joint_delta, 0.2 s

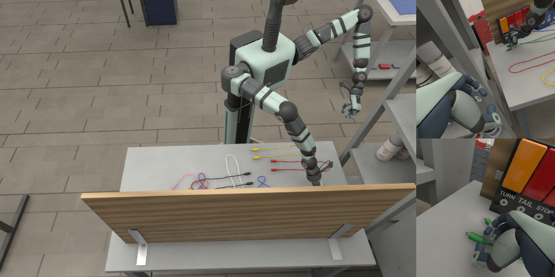R joints 96 -12 14 67 20 17 53, 655 -51 19, 30 42 -86, 81 -59 -1, 10, tips 14 23 91, 15 55 92, 5 37 63, -9 34 56. L joints 157 54 -23 124 -13 -8 -54, 401 286 152, -10 -42 -90, -97 26 -1, 10, tips 14 -23 91, 14 -56 92, 5 -36 63, -8 -34 56. Torso joints 828. Base. Camera 840 -782 1247, -51 29 -81, 52 85 -3

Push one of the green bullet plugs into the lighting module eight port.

R501503498501497500498501t500499500i500500500m500500501r500500500 L500500500500500500500501t500501500i500500500m500500500r500500500 B500500500
